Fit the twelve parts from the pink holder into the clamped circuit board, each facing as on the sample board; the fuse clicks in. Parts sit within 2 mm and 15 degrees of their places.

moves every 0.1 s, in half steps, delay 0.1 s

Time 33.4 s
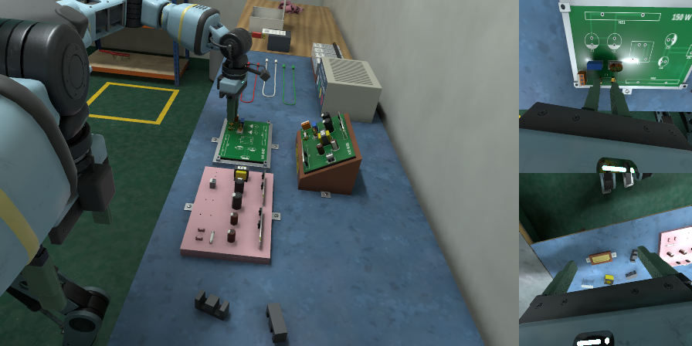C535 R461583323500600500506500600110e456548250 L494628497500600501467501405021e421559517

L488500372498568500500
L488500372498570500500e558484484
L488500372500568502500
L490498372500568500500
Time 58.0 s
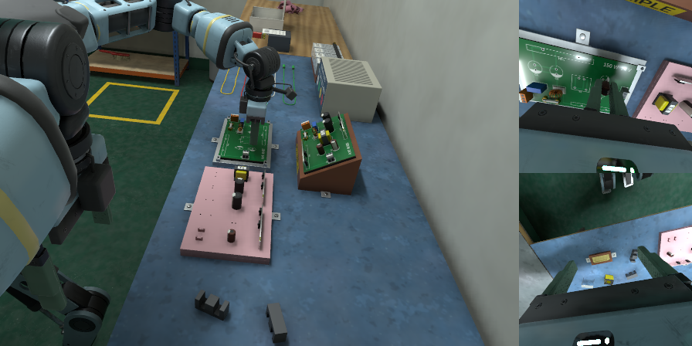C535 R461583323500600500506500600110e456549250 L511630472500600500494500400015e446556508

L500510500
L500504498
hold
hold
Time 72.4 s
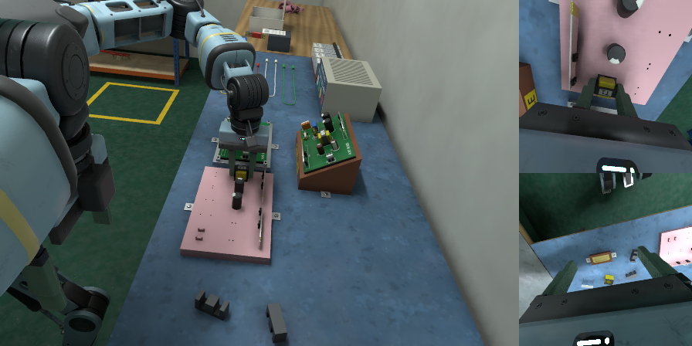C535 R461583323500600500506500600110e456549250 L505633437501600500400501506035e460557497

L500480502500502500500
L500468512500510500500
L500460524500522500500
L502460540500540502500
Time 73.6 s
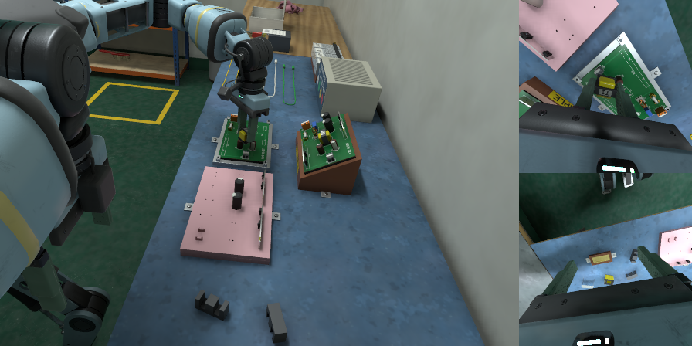C535 R461583323500600500506500600110e456549250 L506622467500600500451500587035e444555509

L504508566500566500500
L502516558500556500500
L502524546500546500500
L502528528502530500500
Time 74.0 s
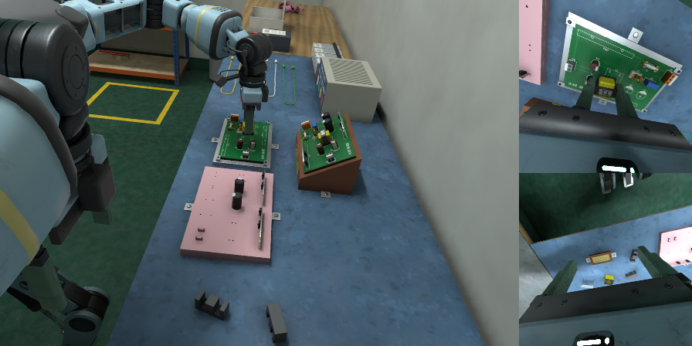C535 R461583323500600500506500600110e456549250 L506625481500600500495500600035e438557512

L502528514502516500500
L502522504
L500516502500502500500
L500510500
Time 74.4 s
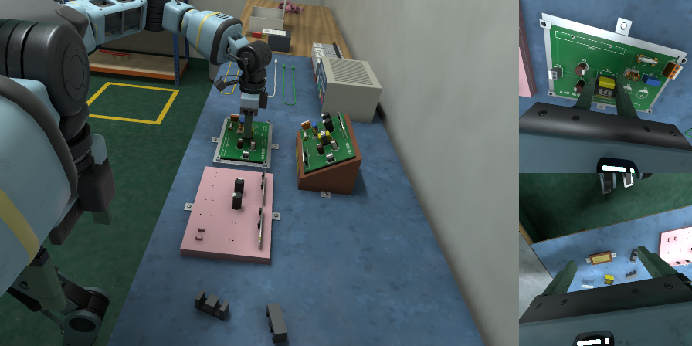C535 R461583323500600500506500600110e456549250 L507630484500600501506499600035e437558512

hold
hold
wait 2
L498500500
L498502500
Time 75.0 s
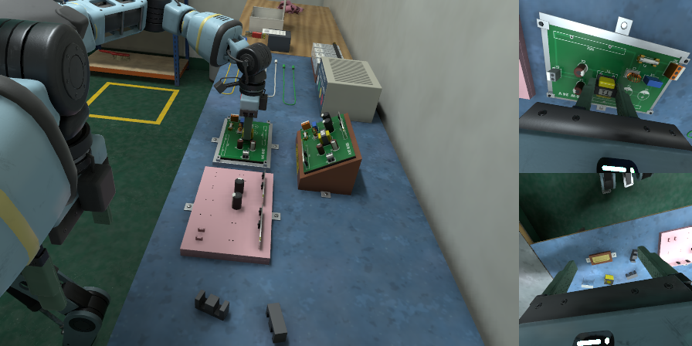C535 R461583323500600500506500600110e456549250 L507631484500600501506499600035e437559512

L498504500498500498500
L500506500
L500506502
L500506502
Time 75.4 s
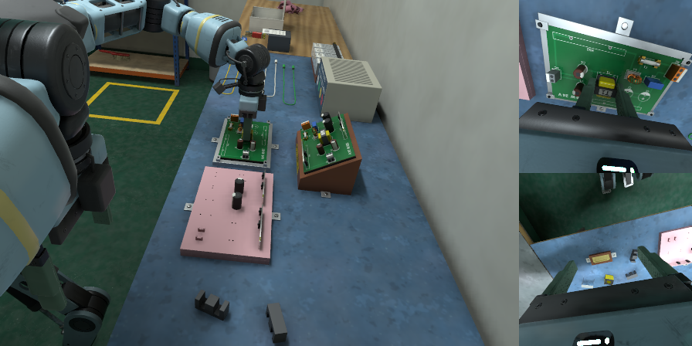C535 R461583323500600500506500600110e456549250 L506632484501600500507500600035e437559512

L500506500
L500506500
L500506500
L500504500
hold
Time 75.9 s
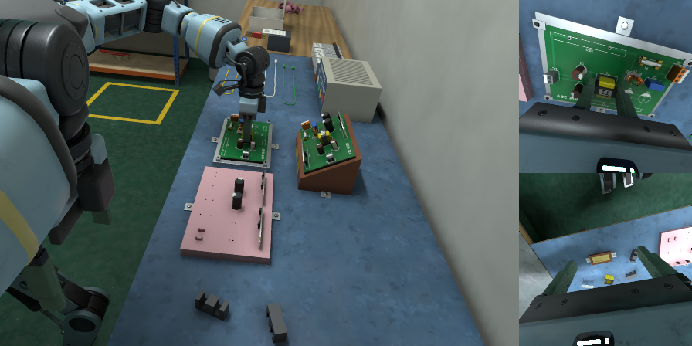C535 R461583323500600500506500600110e456549250 L506633484501600500506500600035e437559512

hold
L500500500
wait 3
L500500500500500500510
L500500500500500500507
hold
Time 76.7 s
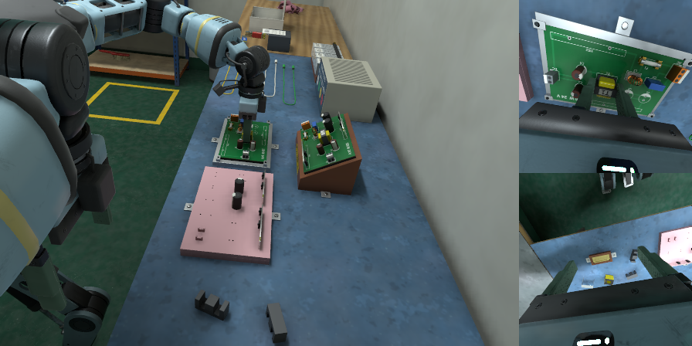C535 R461583323500600500506500600110e456549250 L506633484501600500506500600042e437559512

hold
L500498500
L500490500
L500478500
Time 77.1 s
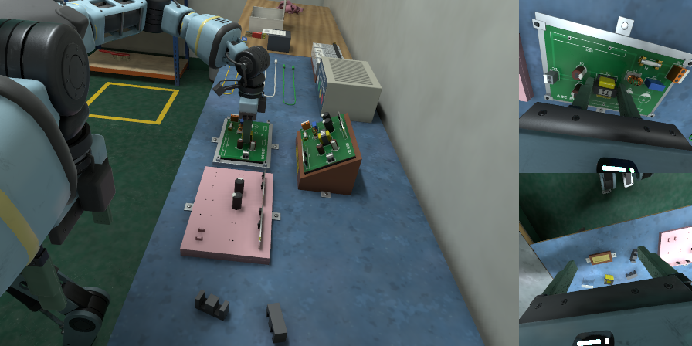C535 R461583323500600500506500600110e456549250 L506633484501600500506500600042e437559512

L500468498
L500466492
L500470478
L498478456500500502488
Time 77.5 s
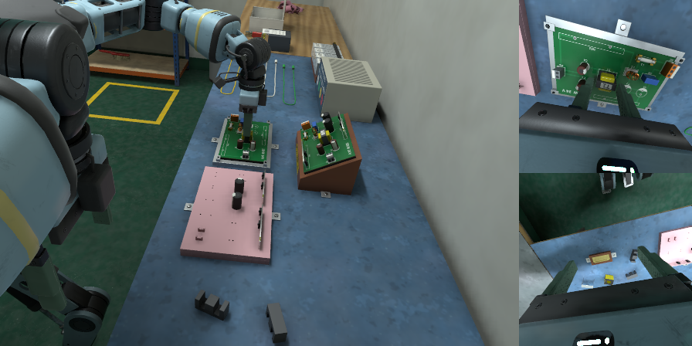C535 R461583323500600500506500600110e456549250 L506627483501600500506500600042e436558512

L496488428
L496496408
L496502396e550490474
L496502392
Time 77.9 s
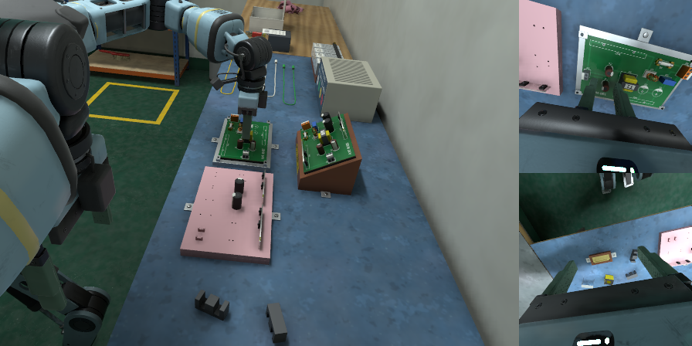C535 R461583323500600500506500600110e456548250 L506624466500600500506500600030e445556508

L494500390500500500500
L494500390
L496500390500500500500e568492446
L496500398
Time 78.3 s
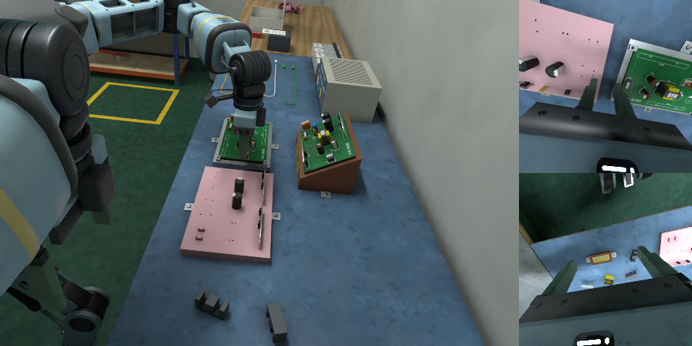C535 R461583323500600500506500600110e456548250 L505624444500600500506500600030e455556502

L496500414
L496502436
L498506462
L500506482
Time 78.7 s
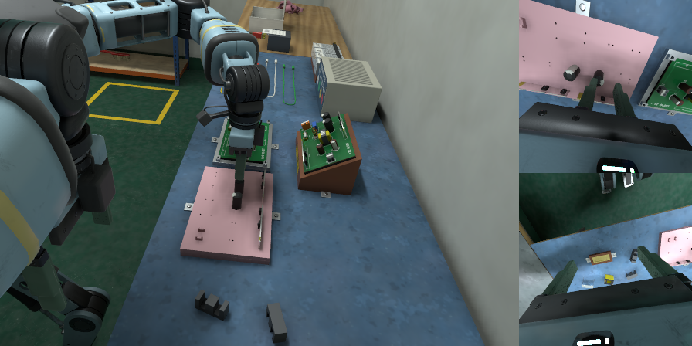C535 R461583323500600500506500600110e456549250 L504624425500600500506500600030e466555491

L502504494
L502504500
hold
hold
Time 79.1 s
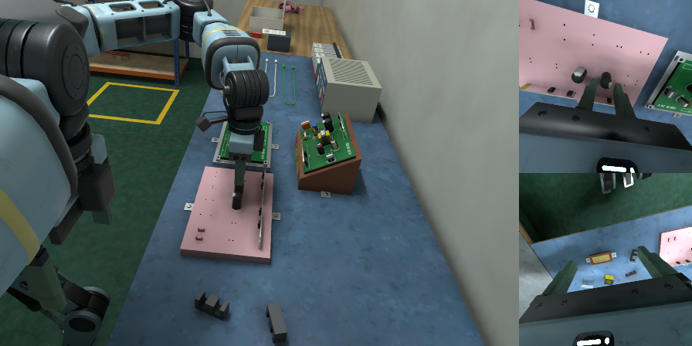C535 R461583323500600500506500600110e456549250 L504625423500600500506500600030e468556489

hold
L500504500
L500508500
L498516500
L498522500
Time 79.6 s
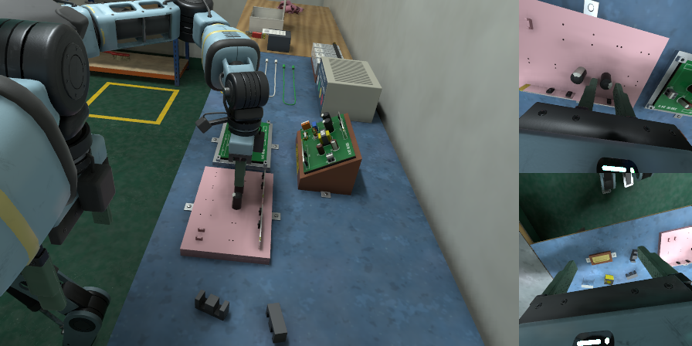C535 R461583323500600500506500600110e456549250 L504626423500600500506500600030e468556489

L500524500
L502522500
L500516500
L500508500
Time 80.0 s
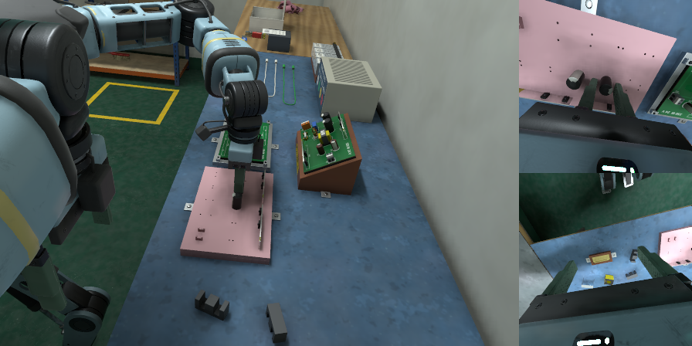C535 R461583323500600500506500600110e456549250 L504631423500600500506500600030e468558489

L500504500
L500502500500500500487
hold
hold
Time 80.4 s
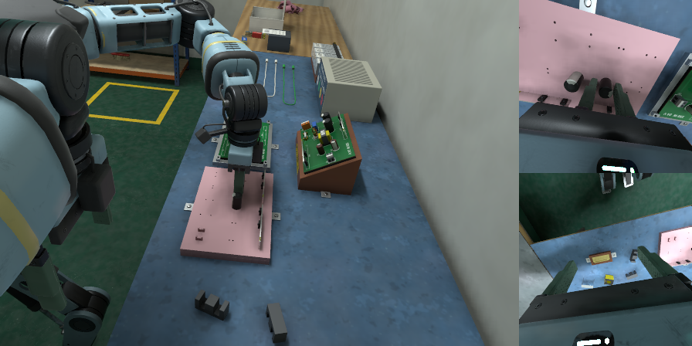C535 R461583323500600500506500600110e456549250 L504633423500600500506500600026e468559489

hold
L500498500
L500490500500500500494
L500480504500498500500
L502468520500488500500
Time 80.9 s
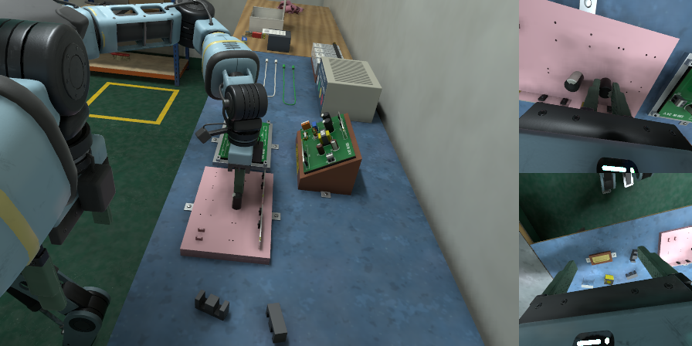C535 R461583323500600500506500600110e456549250 L504632423500600500506500600021e468559489

L504460542500476500500e474476528
L506462572500462500500e456476544
L508468598500448500500
L510480616500436500500
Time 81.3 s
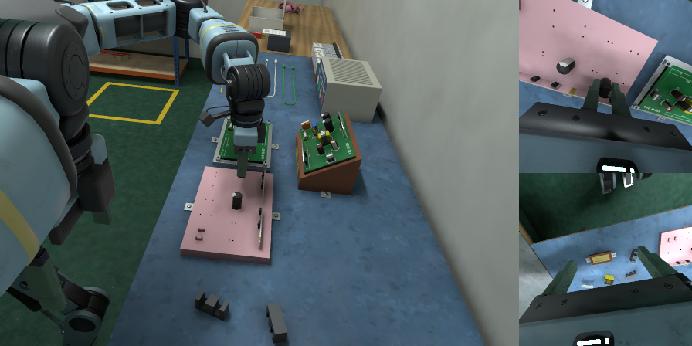C535 R461583323500600500506500600110e456548250 L505623435501600500483500599021e459554498

L512492622500432500500
L512498622500434500500
L512500622502434500500
L512500622502432500500
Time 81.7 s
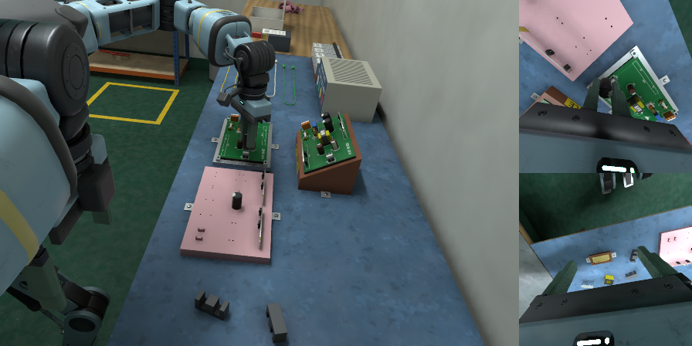C535 R461583323500600500506500600110e456548250 L507621458501600500442501582021e447556507

L512502624500430500500e458502522
L512504624500432500500e462498518
L512508618502436500500
L510516604502444500500
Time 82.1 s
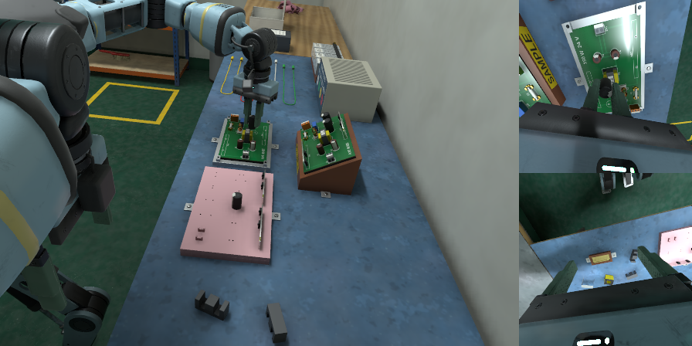C535 R461583323500600500506500600110e456549250 L510622489500600500407500536021e437557512

L508524580500456500500
L506528552500472500500
L504528526502486498500
L502524508
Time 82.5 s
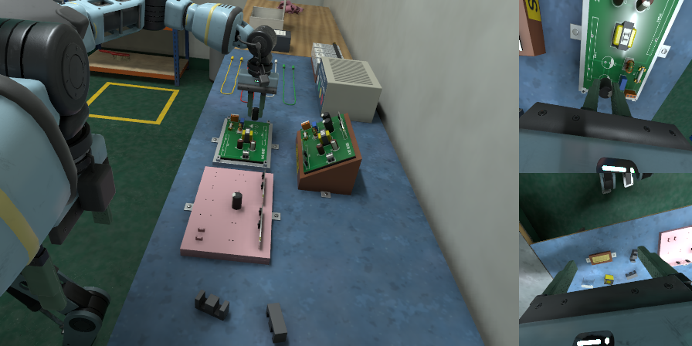C535 R461583323500600500506500600110e456549250 L511626504500600500400500508021e436558512

L500516502500498500500
L500510500
hold
hold
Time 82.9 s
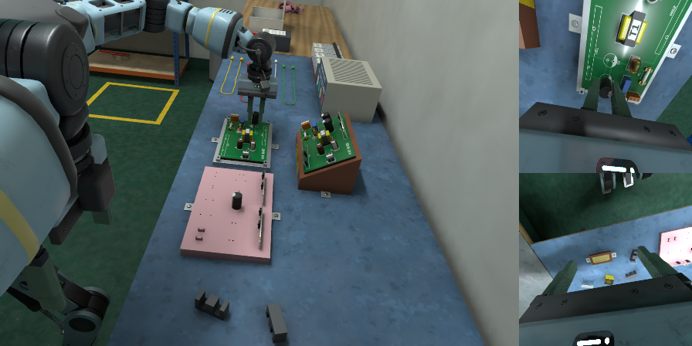C535 R461583323500600500506500600110e456549250 L512630505500600501400500506021e436559512

L500500498
hold
hold
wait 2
L500502500500502500500
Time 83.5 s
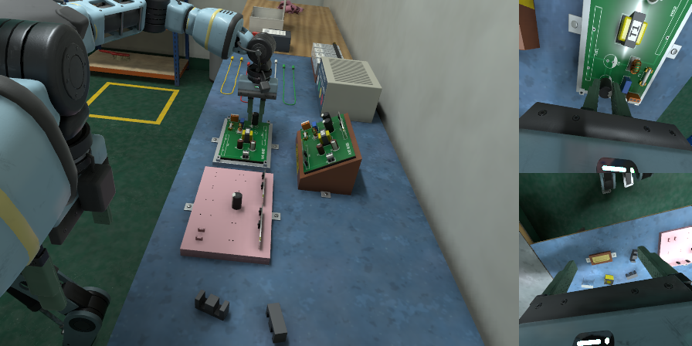C535 R461583323500600500506500600110e456549250 L512631505500600501400500506021e437559512

L500504500
L500506500
L500506500
L500506500
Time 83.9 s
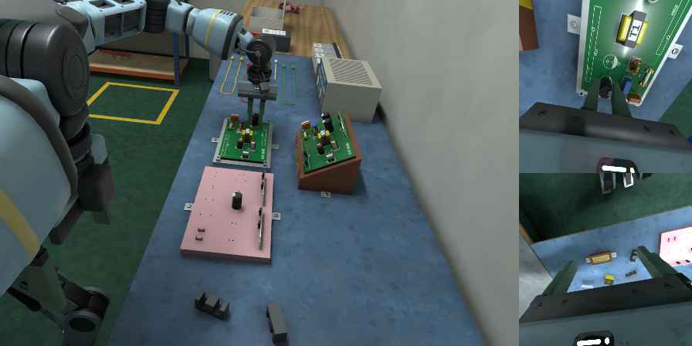C535 R461583323500600500506500600110e456549250 L512632505500600501400500507021e437559512

L500506500
L500506500
L500506500
hold
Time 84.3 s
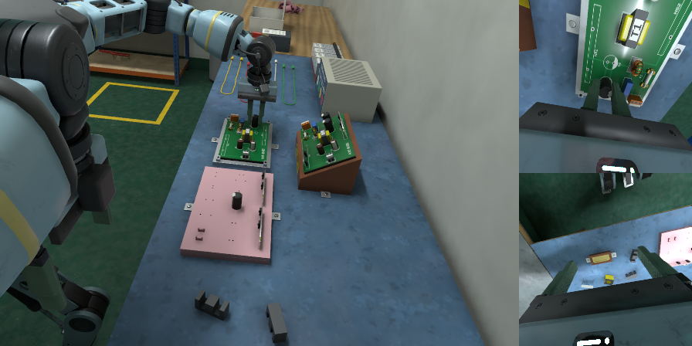C535 R461583323500600500506500600110e456549250 L512633505500600501400500507021e437560512

hold
L500502500500500500510
L500502500500500500507
hold
hold
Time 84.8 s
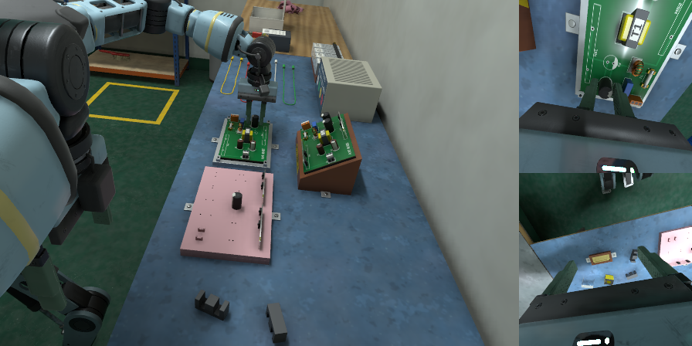C535 R461583323500600500506500600110e456549250 L512633505500600501400500507028e437560512

L500494500
L500486500
L500476500
L500468498
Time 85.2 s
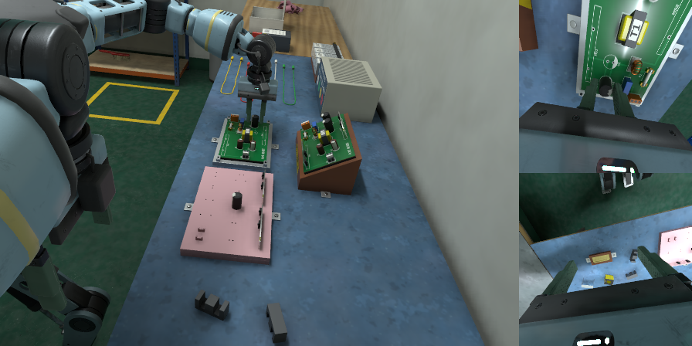C535 R461583323500600500506500600110e456549250 L512631505500600501400500507028e437560512

L498468488
L496472472
L496482444
L494492414e510490496
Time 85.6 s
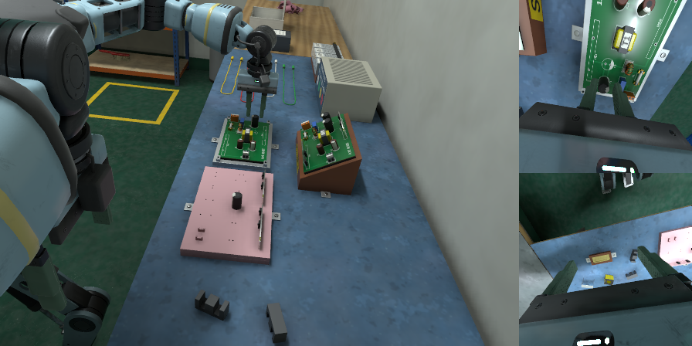C535 R461583323500600500506500600110e456549250 L511625501501600501400501507028e436558513

L492498394500500500503e518490492
L488500384e526494488
L488500380e538494482
L488500378
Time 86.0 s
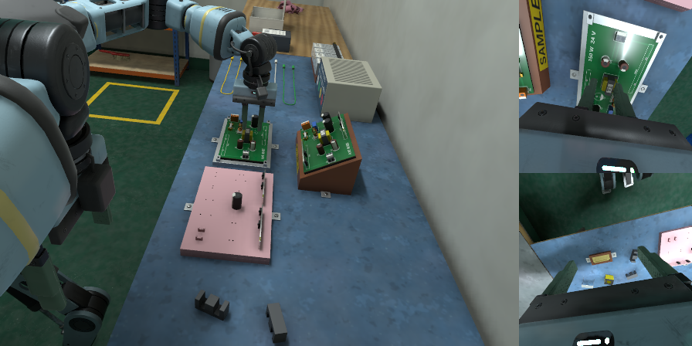C535 R461583323500600500506500600110e456549250 L509624474501600501400501507031e442556510

L488500376
L490500376
L490502376
L490500378e568492446
